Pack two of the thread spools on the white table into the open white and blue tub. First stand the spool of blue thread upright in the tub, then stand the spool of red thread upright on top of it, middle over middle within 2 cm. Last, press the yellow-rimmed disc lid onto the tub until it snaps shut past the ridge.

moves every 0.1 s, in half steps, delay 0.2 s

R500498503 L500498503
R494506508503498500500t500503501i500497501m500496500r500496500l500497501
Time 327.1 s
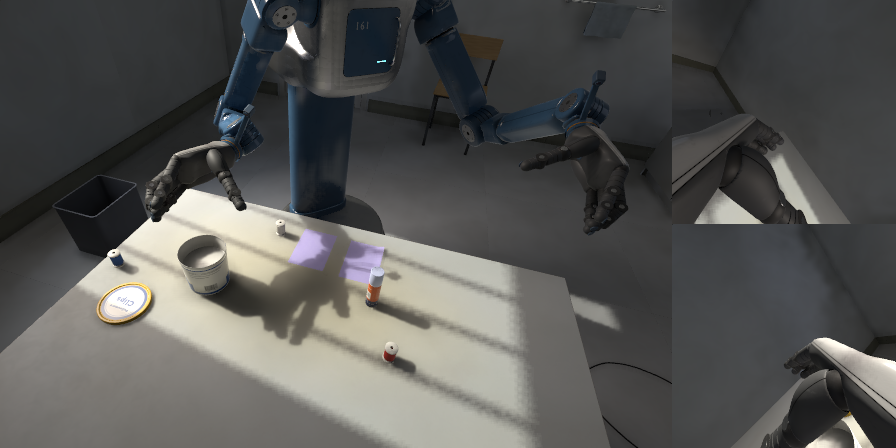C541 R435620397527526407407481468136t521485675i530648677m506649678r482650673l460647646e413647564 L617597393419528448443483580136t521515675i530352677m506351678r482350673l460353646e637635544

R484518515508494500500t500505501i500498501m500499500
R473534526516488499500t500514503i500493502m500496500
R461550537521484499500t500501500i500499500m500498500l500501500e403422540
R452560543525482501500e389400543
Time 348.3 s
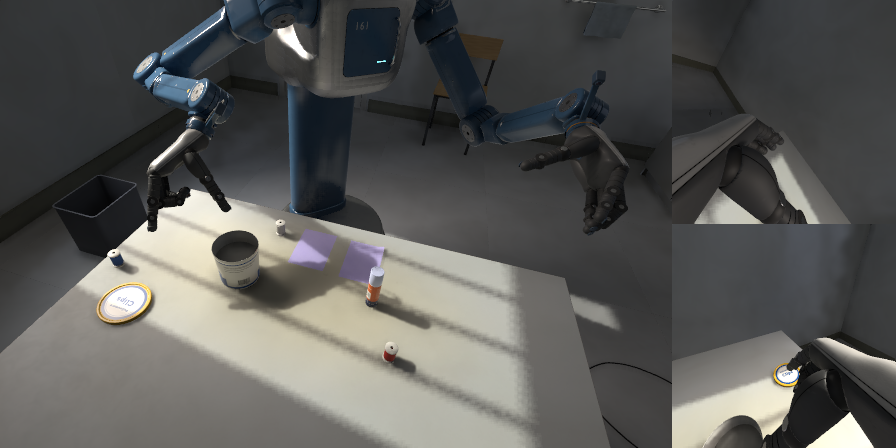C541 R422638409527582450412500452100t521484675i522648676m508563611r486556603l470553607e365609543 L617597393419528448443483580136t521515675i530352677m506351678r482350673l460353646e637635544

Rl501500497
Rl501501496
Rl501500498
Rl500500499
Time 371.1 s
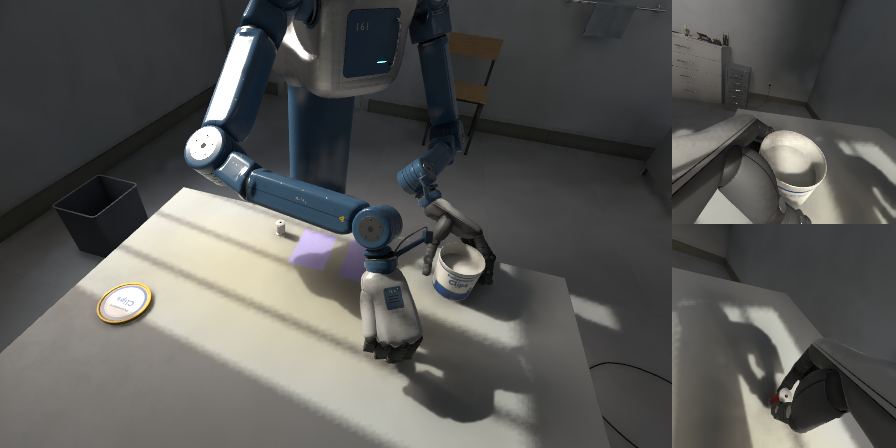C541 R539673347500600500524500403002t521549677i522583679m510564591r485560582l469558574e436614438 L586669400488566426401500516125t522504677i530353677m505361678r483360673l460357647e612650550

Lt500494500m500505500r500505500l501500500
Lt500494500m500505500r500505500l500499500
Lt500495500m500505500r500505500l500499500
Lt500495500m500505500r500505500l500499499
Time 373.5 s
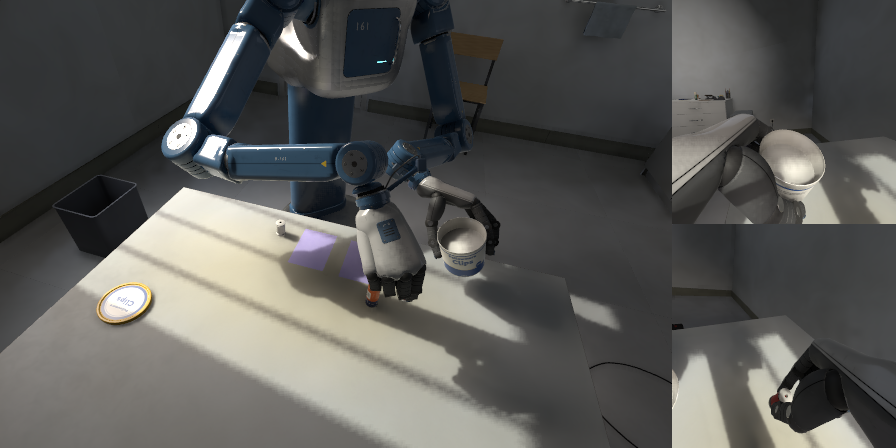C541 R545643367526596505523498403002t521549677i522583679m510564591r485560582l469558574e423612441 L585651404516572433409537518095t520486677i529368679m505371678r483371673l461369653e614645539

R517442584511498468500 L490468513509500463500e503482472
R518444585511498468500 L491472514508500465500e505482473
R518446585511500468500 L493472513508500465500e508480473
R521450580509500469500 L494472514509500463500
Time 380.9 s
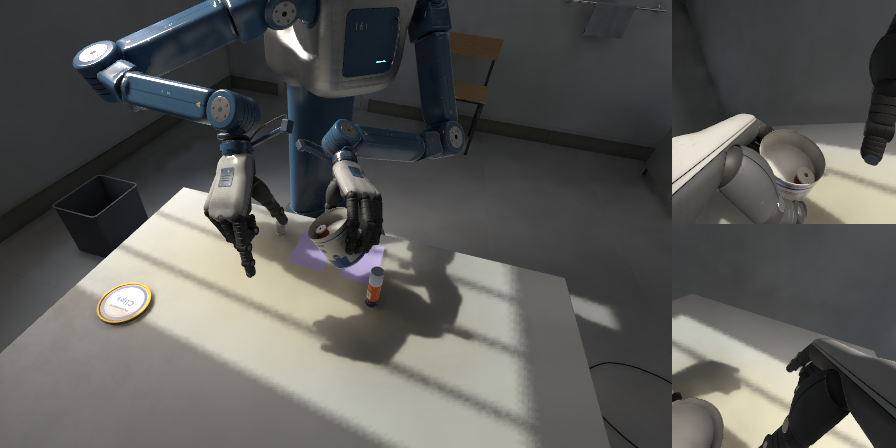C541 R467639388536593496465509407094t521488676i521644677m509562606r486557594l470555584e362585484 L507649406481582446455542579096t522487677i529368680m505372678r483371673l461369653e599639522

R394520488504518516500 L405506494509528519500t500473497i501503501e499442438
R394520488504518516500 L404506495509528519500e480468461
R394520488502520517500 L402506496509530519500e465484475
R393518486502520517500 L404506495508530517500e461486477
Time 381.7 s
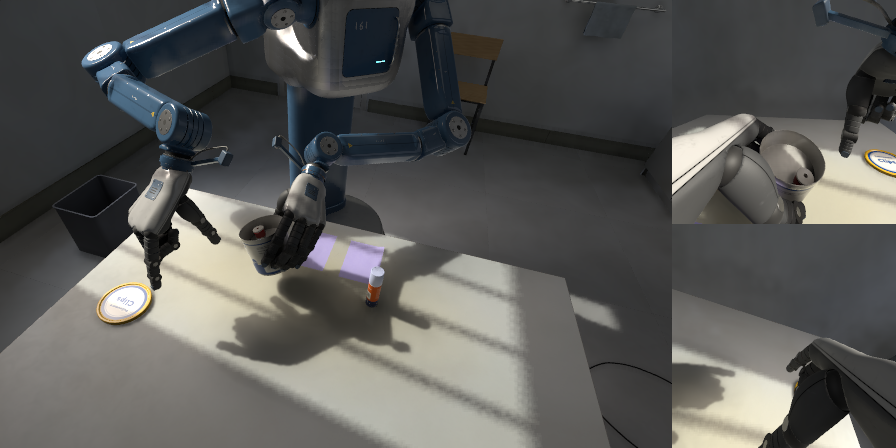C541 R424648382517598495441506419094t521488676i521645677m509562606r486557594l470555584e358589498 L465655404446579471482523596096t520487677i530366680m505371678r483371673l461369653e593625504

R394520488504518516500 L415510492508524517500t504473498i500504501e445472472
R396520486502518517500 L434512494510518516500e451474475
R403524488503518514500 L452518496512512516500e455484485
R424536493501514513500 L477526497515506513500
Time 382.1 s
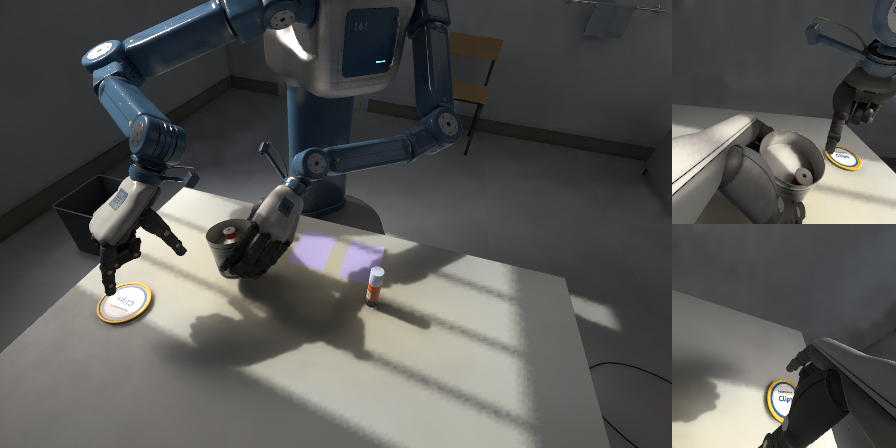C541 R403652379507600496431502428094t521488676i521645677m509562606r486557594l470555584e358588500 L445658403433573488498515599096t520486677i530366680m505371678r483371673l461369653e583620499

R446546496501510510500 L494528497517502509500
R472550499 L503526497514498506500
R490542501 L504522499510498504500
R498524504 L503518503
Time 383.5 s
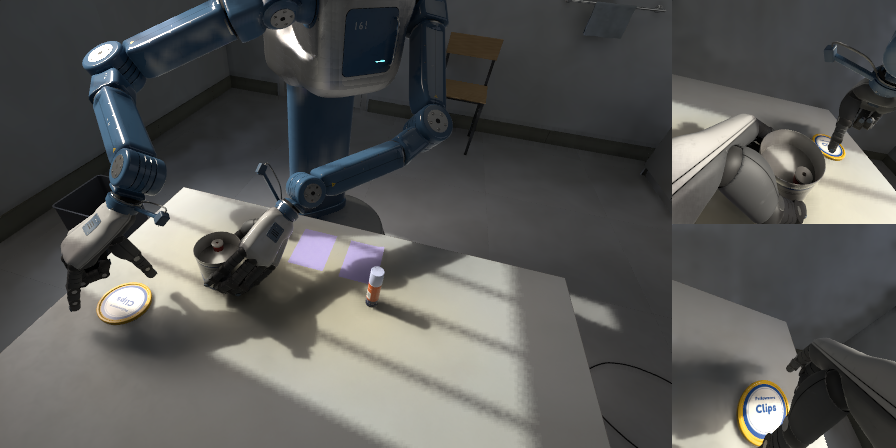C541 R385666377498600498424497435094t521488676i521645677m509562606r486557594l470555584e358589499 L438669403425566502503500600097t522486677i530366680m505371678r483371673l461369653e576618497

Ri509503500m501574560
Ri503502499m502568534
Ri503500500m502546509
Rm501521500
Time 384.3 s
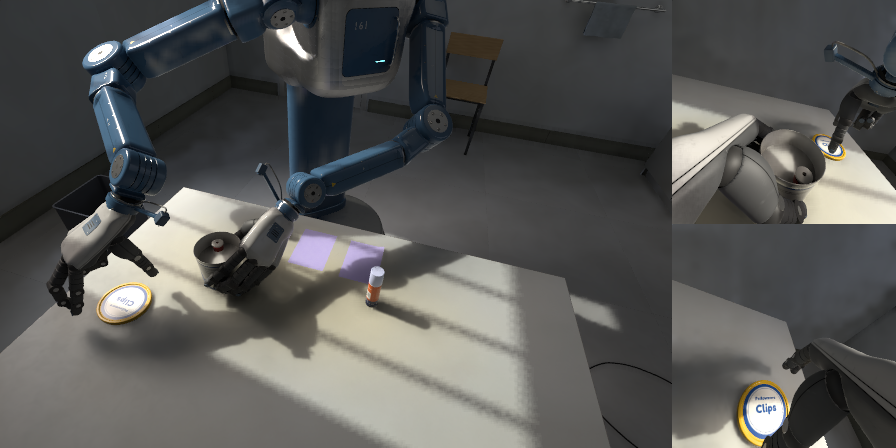C541 R385666377498600498424497435136t521485675i533645678m509649678r486557594l470555584e358589499 L438669403425566502503500600097t522487677i530366680m506371678r483371673l461369653e576618497

hold
hold
Lt500473497m500514500
hold
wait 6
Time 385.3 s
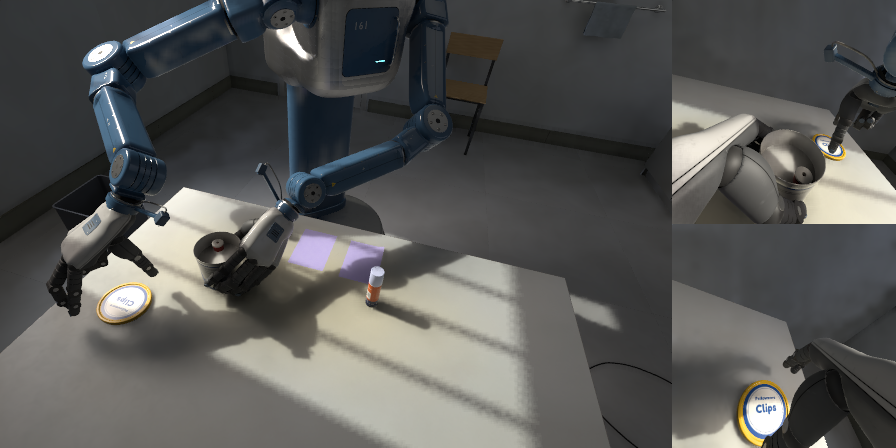C541 R385666377498600498424497435136t521485675i534649677m509649678r486557594l470555584e358589499 L438669403425566502503500600097t522486677i530366680m506371678r483371673l461369653e576618497

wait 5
R506516503t500508501i500494501m500496500e502496487 L501500501501500501500t500485499i500503501m500508500
R510536502i500493501m500494500 Lt500499500i500501500m500501500
R508544503501502501500t500506501i500493500 Lt500501500i499500500m500499500r500499500l500499500
R507536502t500503500i500495500m500494500 Li500499500
R506524503t500506500i500495500m500494500 Lt500499500i500498500m500499500r500498500l500499500
R501518504t500505500i500494500m500494500 Lt499500500i500498500m500498500r500498500l500499499
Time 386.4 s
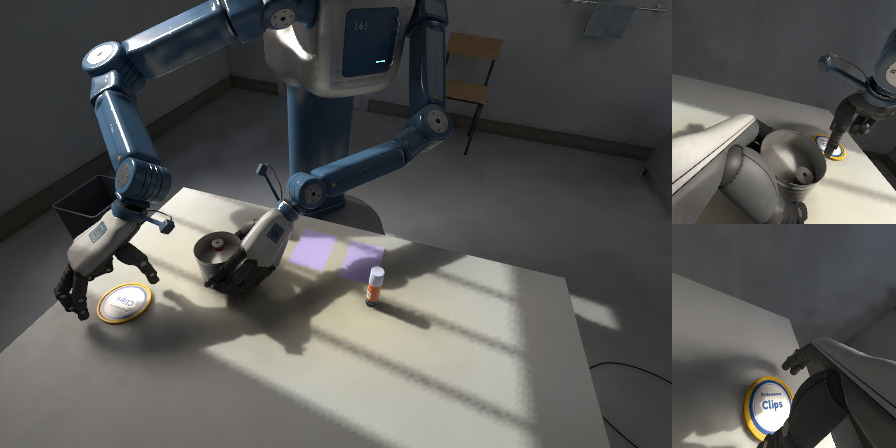C541 R386672377497600499424497435128t521493676i533641678m509644678r486557594l470555584e359589497 L438669403425566502503500600100t522489677i530365680m506371678r483371673l461368653e576618497

R500508503t500506500i500495500m500494500 Lt499503500i500501501m500495500r500495500l500496498
Rt500506500i500495500m500494500 L501496504t499512500i500496500m500492500r500492500l500492496
Rt500506500i500495500m500495500 L511488503t499519500i500491498m500490500r500490500l500491496
Rt500502500i500499500m500495500 L524476502t500515500i500489496m500490499r500489500l500491496
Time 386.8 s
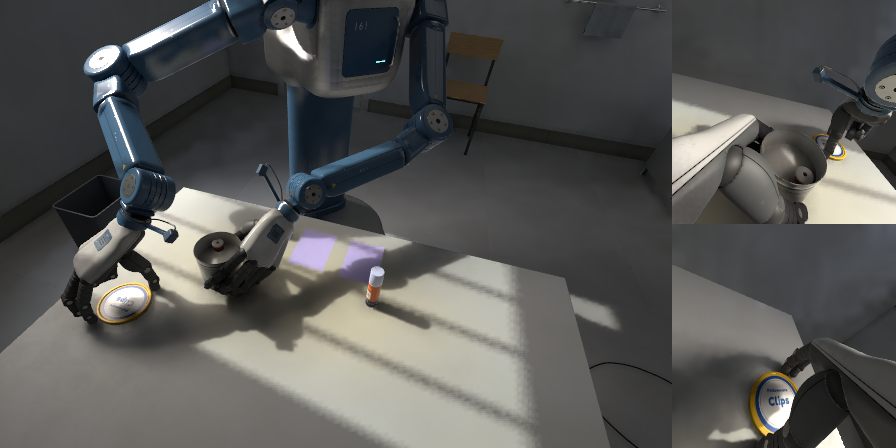C541 R386676376497600499423497436116t521498676i533634678m509636678r486557594l470555584e360591497 L438669403425566502503500600104t522490677i530361680m506368678r483368673l461370654e576618497

Rt500504500i500499500m500499500 L541460499t500513498i500491497m500490499r500490500l499492496
Rt500508501i500497500m500498500r500500498l500500499 L551450498t500508498i500497499m500493500r500492500l499491496e554472484
Rt500512501i500495500m500497500r500500496l501501496 L557446498l498491496
Rt500514501i500494501m500495500r500500496 L559444498i500502501l498492496
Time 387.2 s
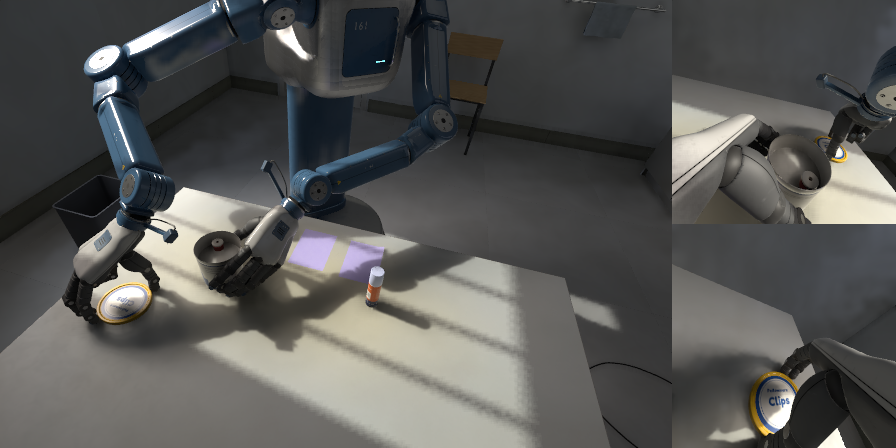C541 R386676376498600499423497436112t521499676i533632678m509632678r486557594l470555584e360591497 L441667402425566502502500600133t521508677i530352677m506357678r483356673l462363651e581617496

R500496503r500500496l501501496 L559444498
R500494503t501514501i499493501m500494500r500500496l501501496 L559442498l500498499
R500492503t501513501r500501496 L554434501e557456484
R500490503r500501496l500501497e499492496 L549426502e553452483
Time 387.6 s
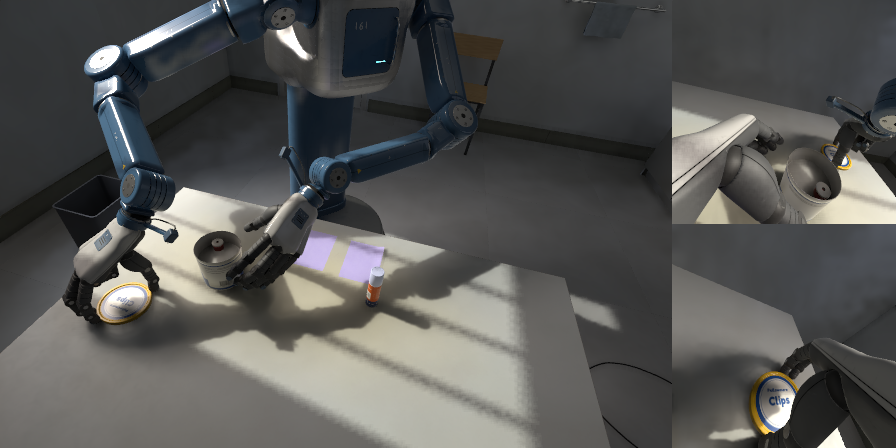C541 R387676376498600499423497436110t521501676i534632678m509632678r486557590l470556581e360591497 L453657402425566502502500600136t521516675i530350677m506351678r482350673l460354646e594612495

R500490503t501509501i500494501r500501496l500501497 L538428505e541456485
R500492503t500507500i500496500 L527444505e527464488
R499492501t500507500m500494500r499502498 L513468505
R499490501t500508500i500498500m500493500r499502498l500501499
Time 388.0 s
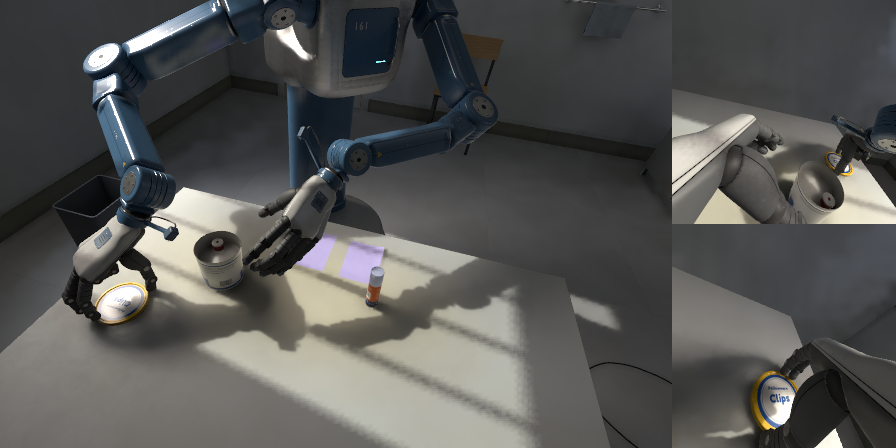C541 R387675377497600498424497436101t522507677i533627679m509631678r486558584l470558576e359590497 L464642401425566501502500600136t521516675i530352677m506351678r482350673l460353646e605605493

R500486503t500510500i500497500m500492500l500501499
R503482503r500502498l500501498
R503478503 L503496503
R501476501
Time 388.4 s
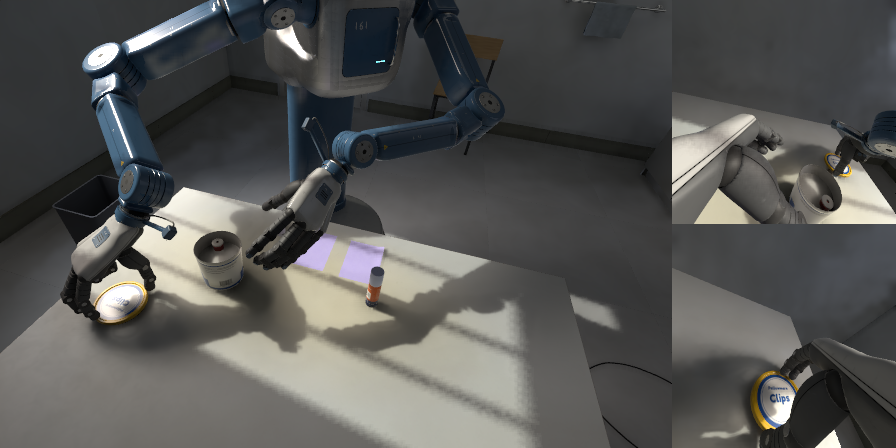C541 R386674376497600498423497436100t522507677i533627678m509631678r485560582l469559574e359590497 L466639402425566502503500600136t521516675i530352677m506351678r482350673l460353646e607603492

R500480503
R500490503
hold
Rr500500499
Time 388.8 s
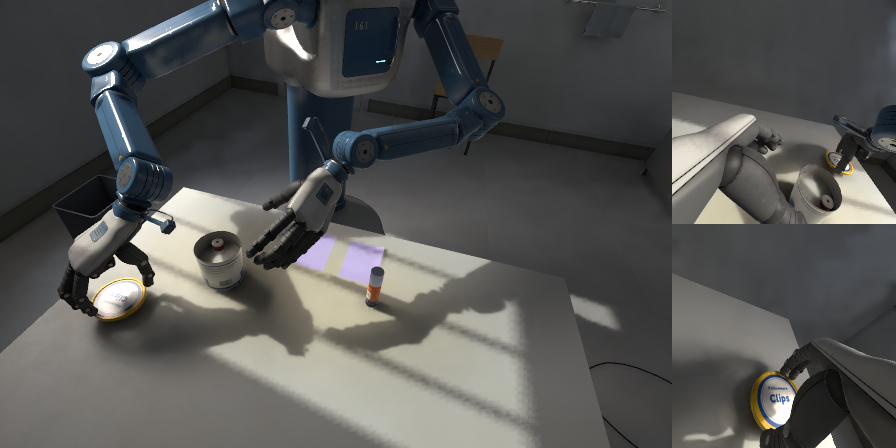C541 R386670376497600498423497436100t521507677i533627678m509631678r486561581l469559573e359589497 L466638402425566502503500600136t521516675i530352677m506351678r482350673l460353646e608603492

hold
hold
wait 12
R500478503
R501458501
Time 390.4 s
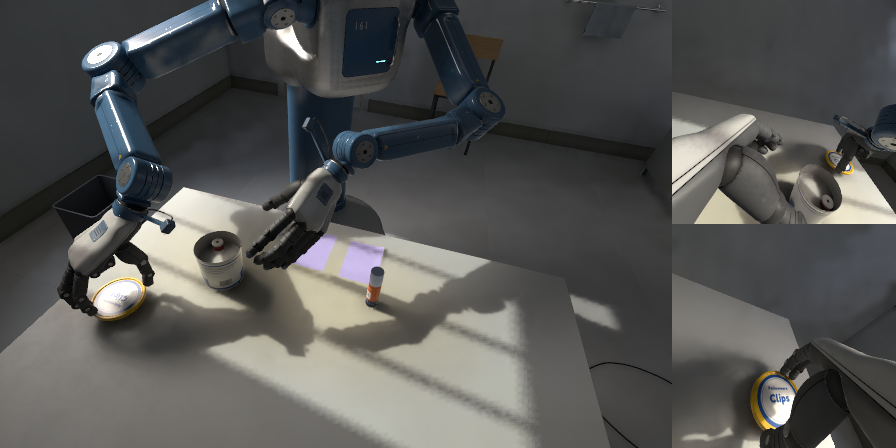C541 R386670376497600499423497436100t521507677i533627678m509631678r486561580l469559572e359589497 L466638402425566502503500600136t521516675i530352677m506351678r482350673l460353646e608603492

R501432501e493482498
R503418503500498500500e493480498
R510412507500496500500e493482501
R518418513501494499500e494488503
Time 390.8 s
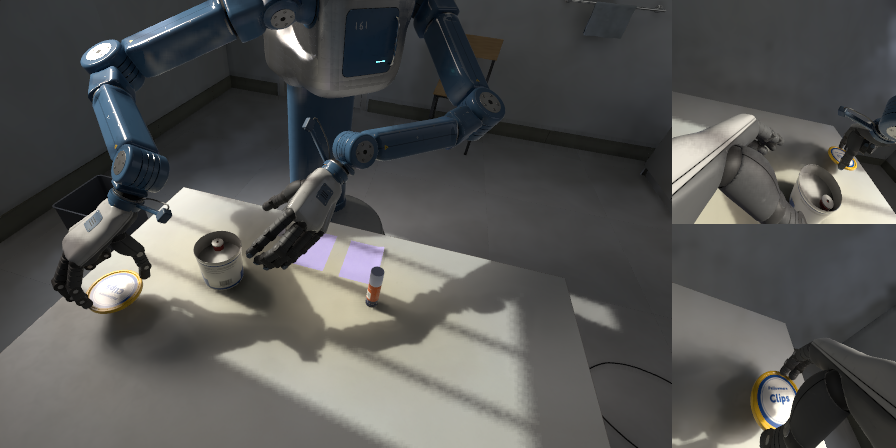C541 R386661376497600498423497436100t521507677i533627678m509631678r486561580l469559572e358588498 L466639402425566502503500600136t521516675i530352677m506351678r482350673l460353646e608603492

R531430523503488500500
R545440532504480499500
R561454544506474497500
R574462554506470494500e494502525
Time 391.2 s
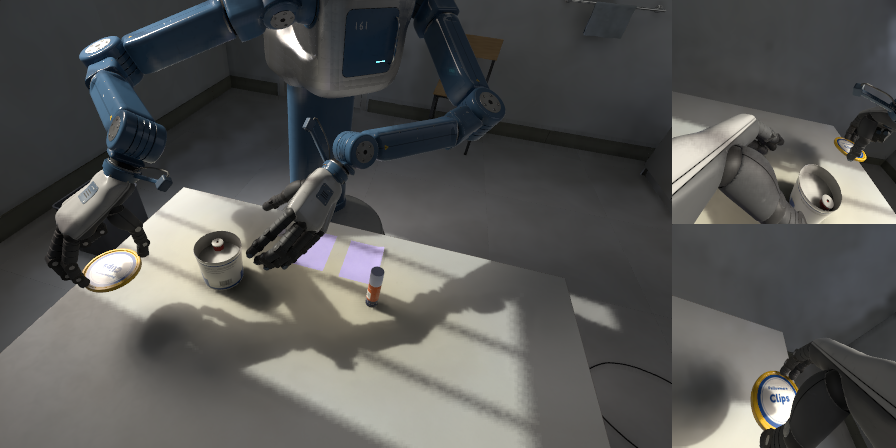C541 R391646379498600498428497431100t521507677i533627678m509631678r486561580l469559572e357586501 L466639402425566502503500600136t521516675i530352677m506351678r482350673l460353646e608603492

R582472560506470494500e495500521
R584480561504472496500e497500517
R582490560504478496500e498498507
R579496560506484497500
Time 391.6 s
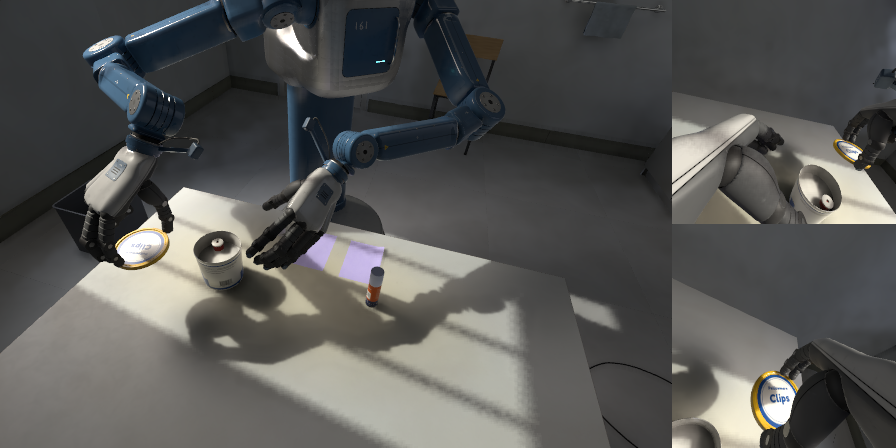C541 R405639390500600501442501418100t521507677i533627678m509631678r486561580l469559572e356587506 L466638402425566502503500600136t521516675i530352677m506351678r482350673l460353646e608602492

R577502557
R574506554
R563506545
R547504535501498499500e500492483
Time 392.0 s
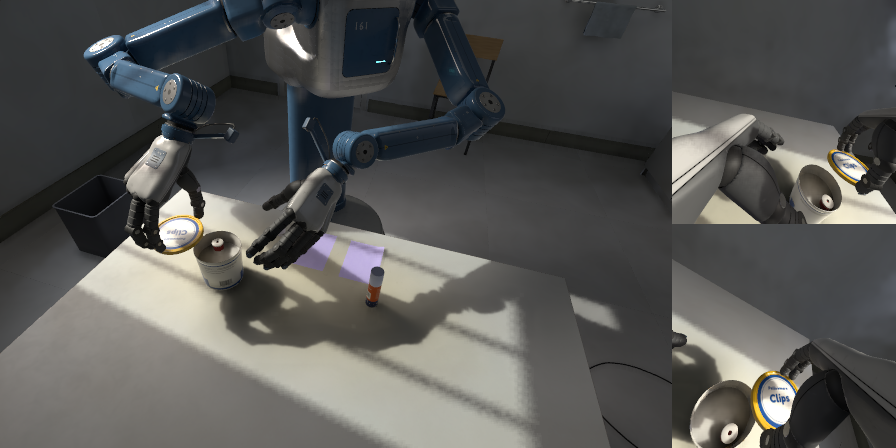C541 R420639401501600503450503414100t521507677i533627678m509631678r486561580l469559572e356587507 L466638402425566502503500600136t521516675i530352677m506351678r482350673l460353646e607603492

R525500520
hold
hold
hold
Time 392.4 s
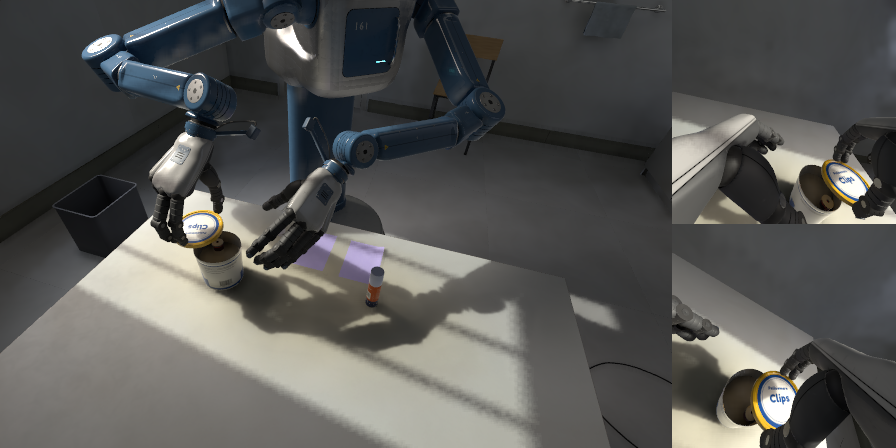C541 R428640406501600503450503413100t521507677i533627678m509631678r486561580l469559572e356586505 L466638402425566502503500600136t521516675i530352677m506351678r482350673l460353646e607603492

hold
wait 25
Rt501510500i500496500m500492499
hold
hold
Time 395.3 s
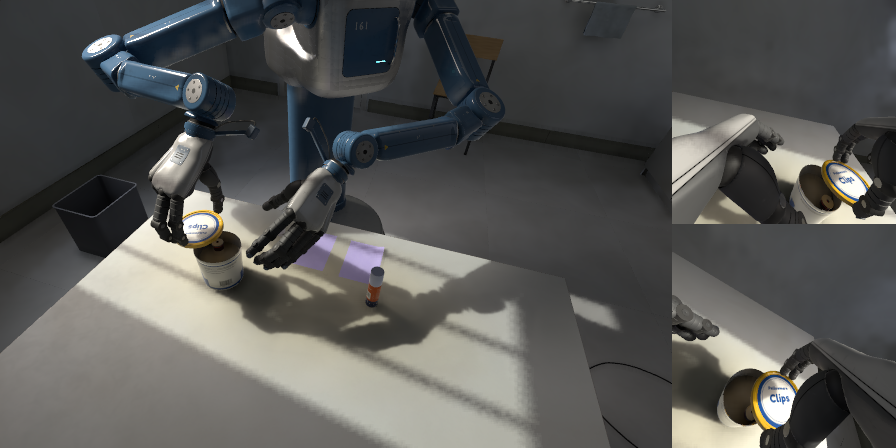C541 R428640406501600503450504413100t521507677i533627678m509631678r486561580l469559572e356587505 L466638402425566502503500600136t521516675i530352677m506351678r482350673l460353646e607603492

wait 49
Rt499511500
hold
hold
hold
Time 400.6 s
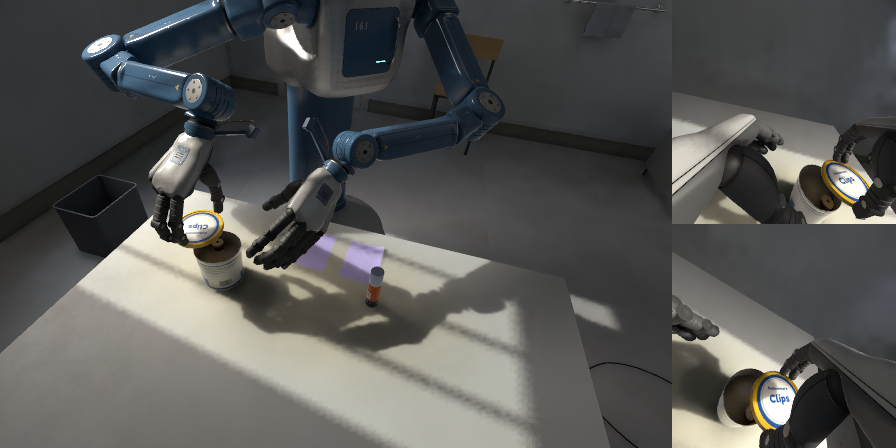C541 R428640406501600503450504413100t522506676i533626678m509630678r486561580l469559572e356587505 L466638402425566502503500600136t521516675i530352677m506351678r482350673l460353646e607603492

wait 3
Rt501511500
hold
R504500502
R521506491
R540512478499500499500
R550516471e509464425
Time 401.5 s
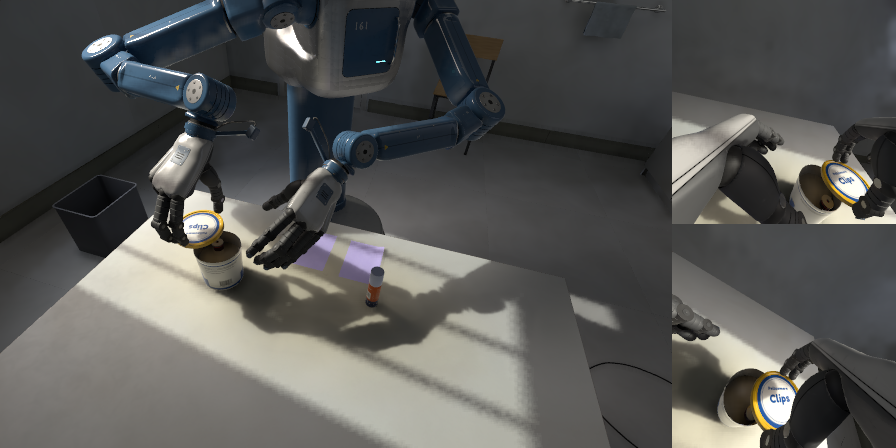C541 R429641406501600504450504413100t521507676i533626678m509630678r486561580l469559572e356586505 L466638402425566502503500600136t521516675i530352677m506351678r482350673l460353646e607603492

R544518477e509460431
R529520486e505470453
R514520497500500497500e503488480
R506518503e502500496
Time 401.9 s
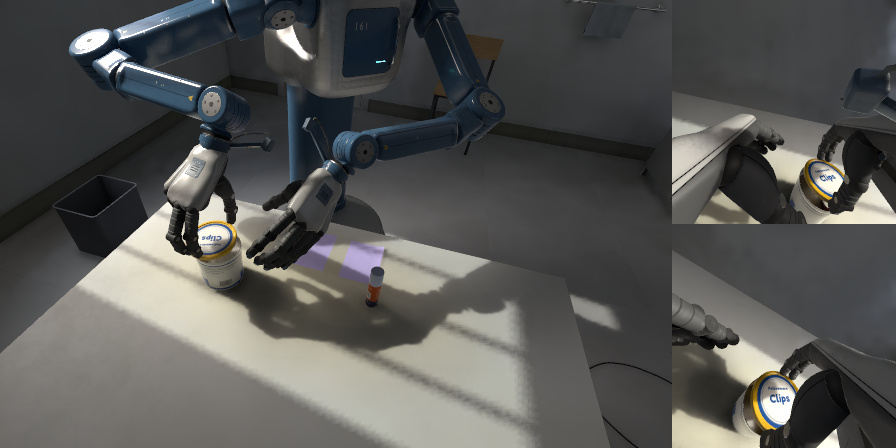C541 R438645401501600503450503413100t521507676i533626678m509631678r486561580l469559572e358580492 L466639401425566502503500600136t521516675i530352677m506351678r482350673l460353646e607603492

R503512506
R503506509
R504500507
R505498509
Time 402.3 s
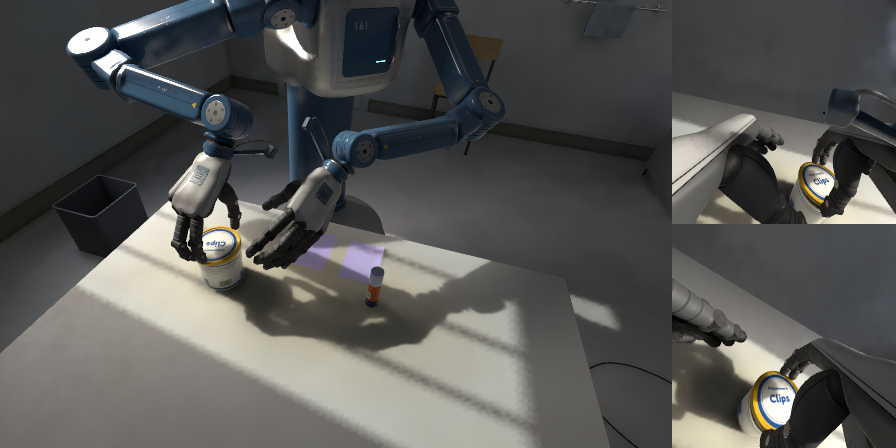C541 R439648401503600503450504413100t521507676i533626678m509631678r486561580l469559572e358579489 L466638402425566502503500600136t521516675i530352677m506351678r482350673l460353646e607603492

R504500510
R504502510496500501500
R503502509493500504500
R504504507491500505500
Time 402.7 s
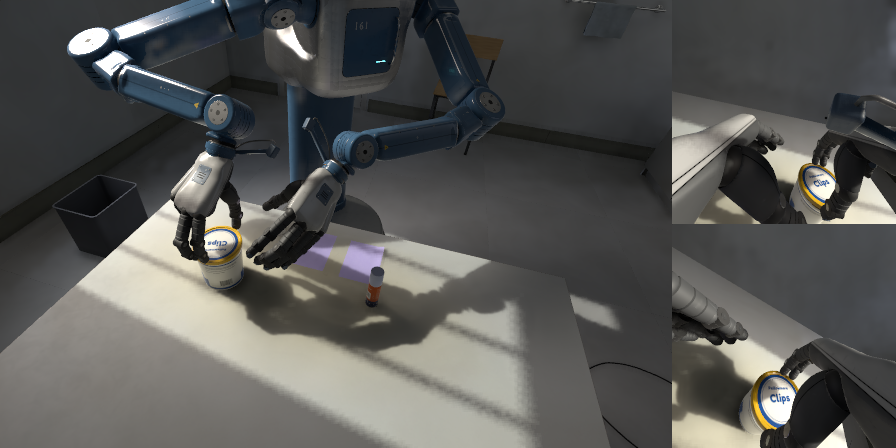C541 R439649401502600502450503413100t521507676i534627678m509631678r486561580l469559572e358579490 L466639402425566502503500600136t521516675i530352677m506351678r482350673l460353646e607603492

R504502507491500505500e499488490
R504502507490500504500
R501504507491500505500t501507500i500497500m500494500
R501502504493500504500t500502500i500499500m500498500
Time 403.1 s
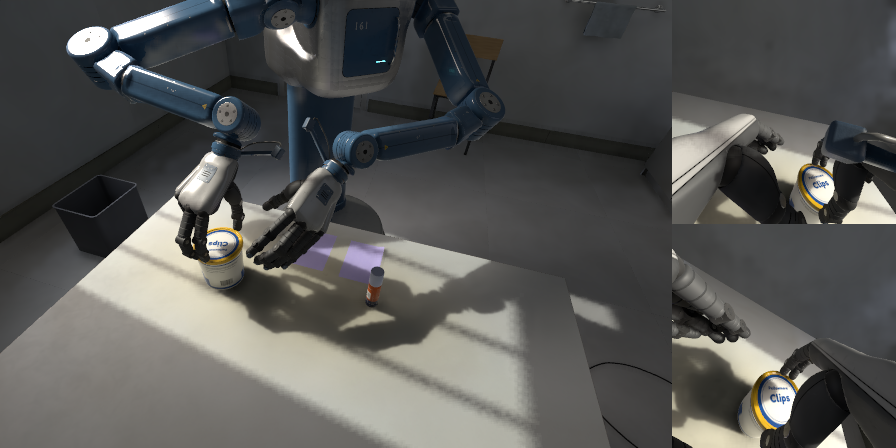C541 R440650402499600496450496413100t521507676i533627678m509631678r486561580l469559572e358579489 L466638402425566502503500600136t521516675i530352677m506351678r482350673l460353646e607603492

Rt499500500i500501500m500501500
Rt500499500
R500498503501500499500i500502500m500502500
Rt500499500
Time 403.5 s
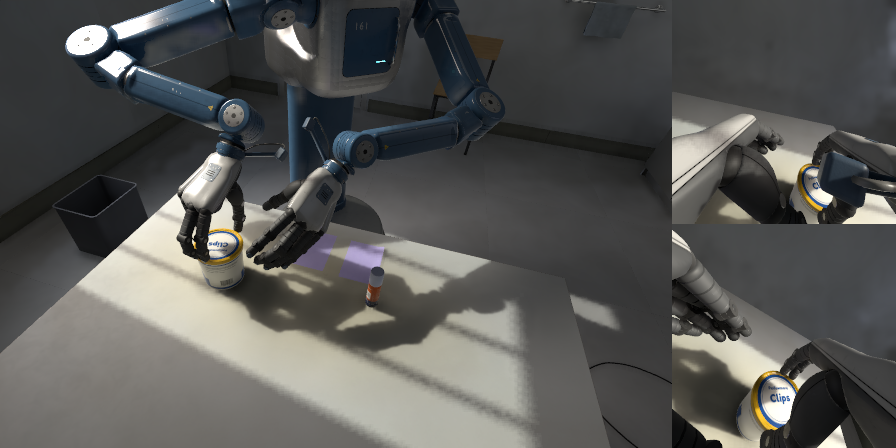C541 R440650402496600492451491414101t521506676i534627678m509631678r486561580l469559572e358578489 L466638402425566502503500600136t521516675i530352677m506351678r482350673l460353646e607603492

Rt500497500i500504500m500504500
Rt500492500i500508500m500508500r500499502l501498503
Ri500508500m500506500r500495505l501497504
Ri500503500m500502500r500497508l501497508
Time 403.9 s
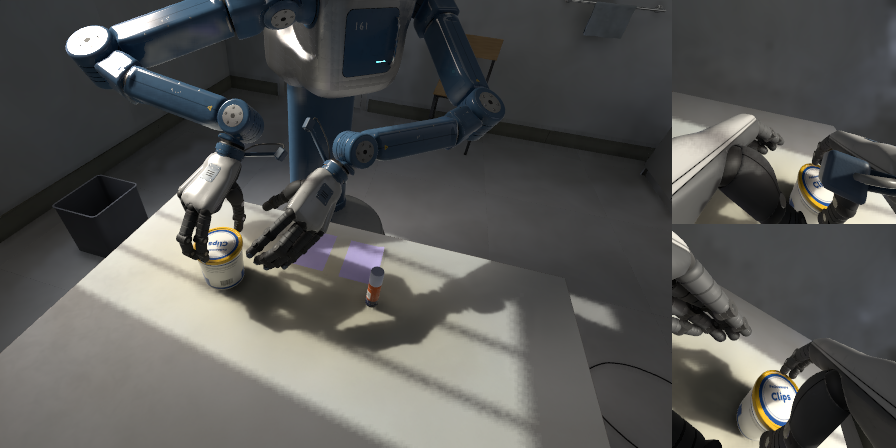C541 R440650402497600492451492413107t521504676i534630678m509635678r486561580l469559573e358578489 L466638402425566502503500600136t521516675i530352677m506351678r482350673l460353646e607603492

Rm500498500r500499505l500499505
Rm500497500r500500503
Rm500497500r500500503l500500502
Rl501500502
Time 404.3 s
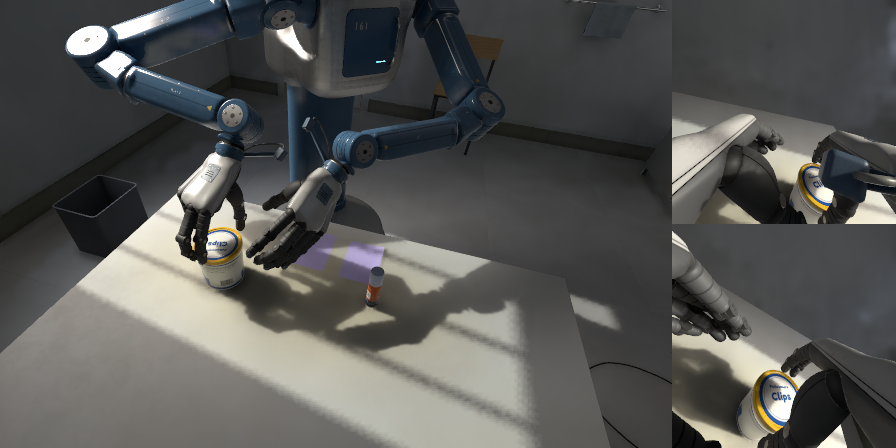C541 R440650402497600492451492413117t521498676i534635678m509637678r486557588l469556580e358578489 L466638402425566502503500600136t521516675i530352677m506351678r482350673l460353646e607603492

R501496501r500500503l501500502
R500488503r500500503l501500503
R499482501r500500503
R497478500504500499500
R496478493509500497500
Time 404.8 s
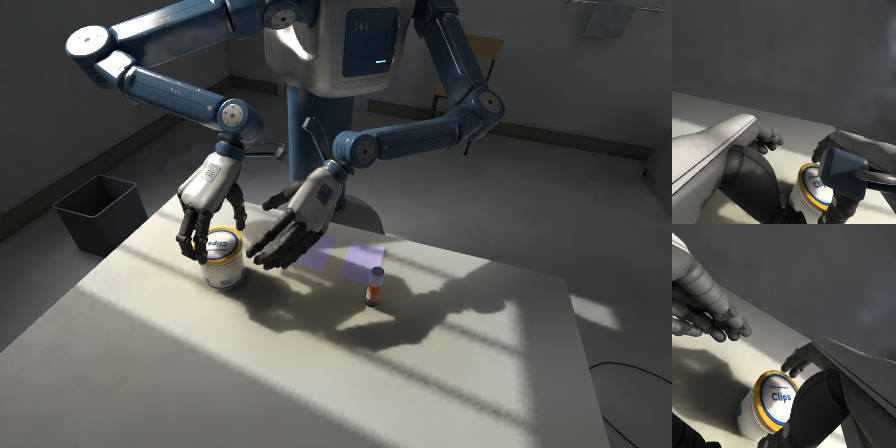C541 R440650402497600492451492413116t521498676i534635678m509636678r486557592l470556583e358578489 L466638402425566502503500600136t521516675i530352677m506351678r482350673l460353646e607603492

R495480491510500496500
R496484493507500496500
R497490497506500497500
hold
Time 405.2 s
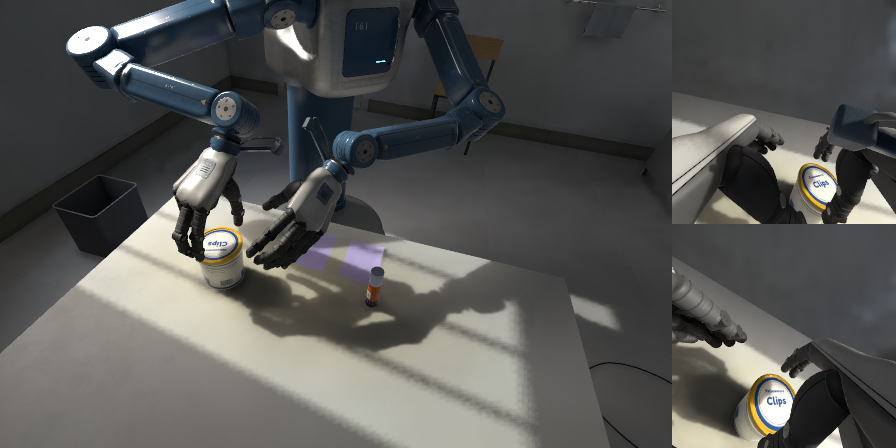C541 R439646401499600497450497413116t521498676i534635678m509636678r486557593l470556584e358579489 L466638402425566502503500600136t521516675i530352677m506351678r482350673l460353646e607603492

hold
R501498504
hold
hold
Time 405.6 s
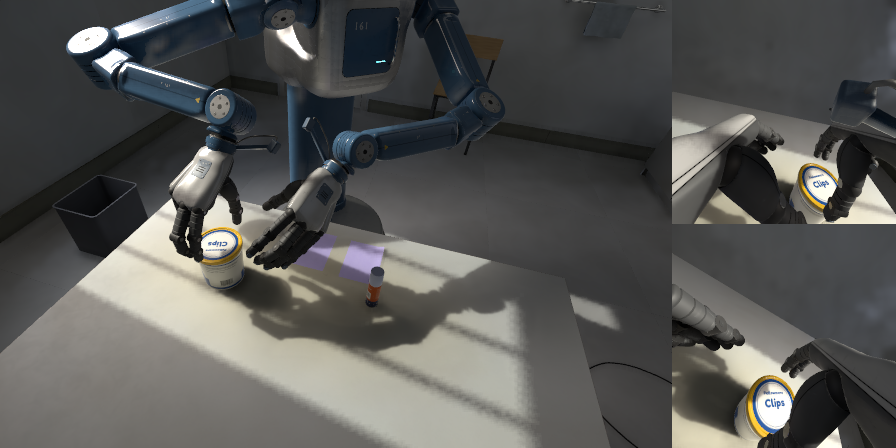C541 R439645401500600500450500413116t521498676i534635678m509636678r486557593l470556584e358579489 L466638402425566502503500600136t521516675i530352677m506351678r482350673l460353646e607603492

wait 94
R498498504t500501500i500499500m500499500
R491498508t500497500i500503500m500502500
R484498515t500496500i500504500m500504500e494512525
R486498514e495508521
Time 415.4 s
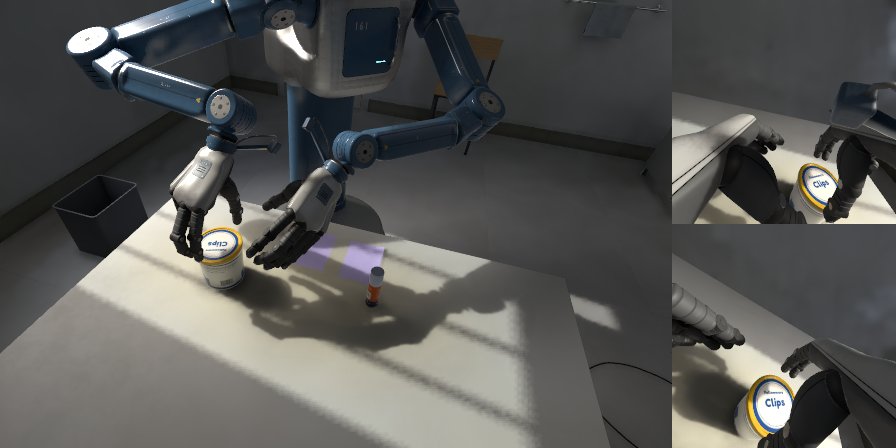C541 R439645401500600500450500413116t521498676i534635678m509635678r486557593l470556584e358579490 L466638402425566502503500600136t521516675i530352677m506351678r482350673l460353646e607603492

hold
hold
R501500501
R501508501
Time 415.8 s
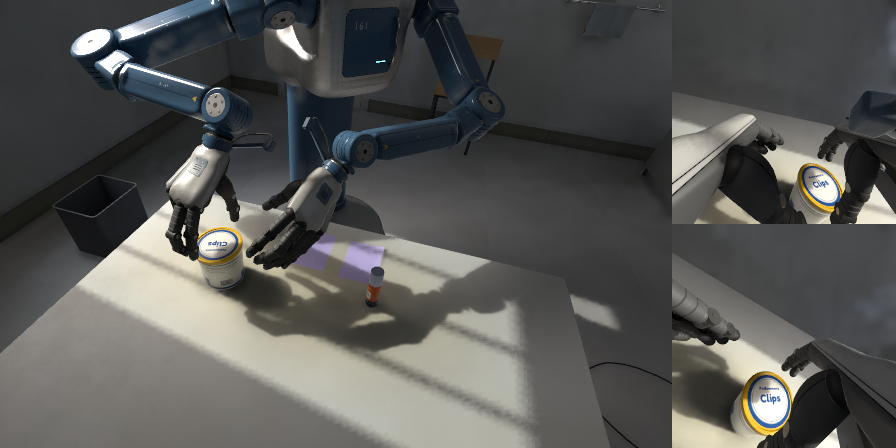C541 R436645403500600499450500413124t521494676i534639678m509639678r486557593l470556584e357581494 L466638402425566502503500600136t521516675i530352677m506351678r482350673l460353646e607603492

R500520503
R501524504
R501522504
R504512507
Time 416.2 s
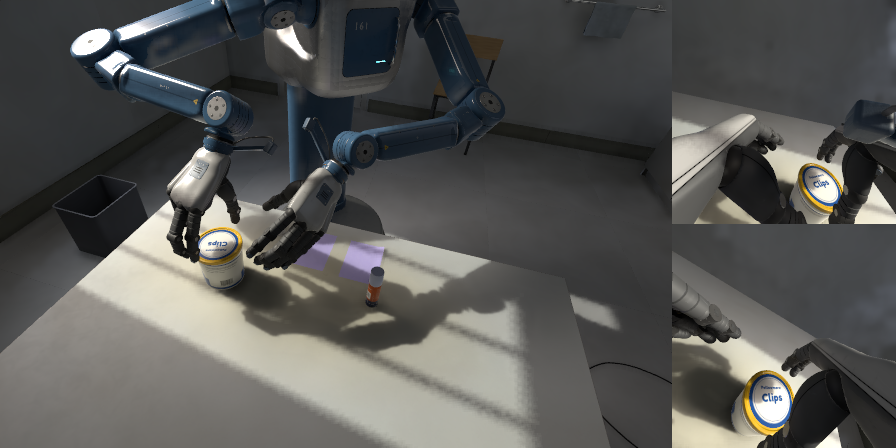C541 R436648402500600500451500413124t521494676i534639678m509639678r486557593l470556584e357581494 L466638402425566502503500600136t521516675i530352677m506351678r482350673l460353646e607603492

R507504510
R508498511
R505496509
R504496507e499492493
